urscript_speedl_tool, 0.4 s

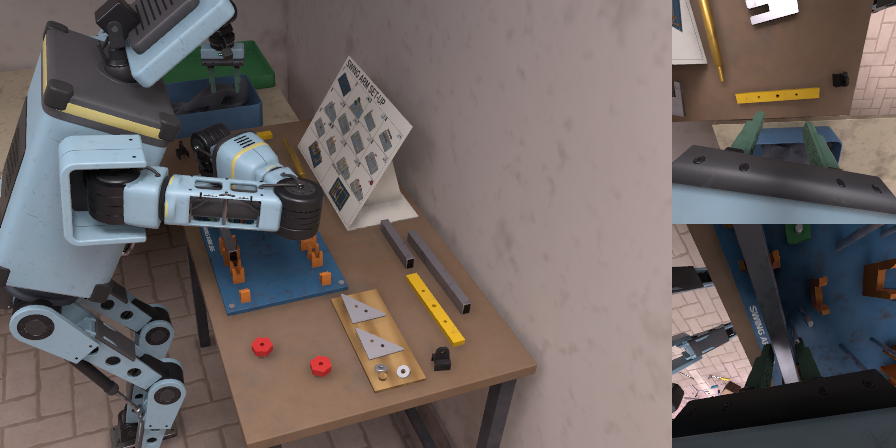R -252 979 1326, 2 100 -2, 95 -1 32, 30. L -290 857 1780, -1 100 0, -100 -1 -6, 54. Base. Camera 1036, 1 60 80, 100 -2 0

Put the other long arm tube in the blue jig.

speedl(in_tool([0.001, -0.002, -0.052, 0.02, 0.04, 0.00]), a=5) # right
rq_move(186) # right
speedl(in_tool([0.000, 0.000, 0.000, 0.00, 0.00, 0.00]), a=5) # left
rq_move(129) # left
set_base([0.000, 0.000, 0.000])
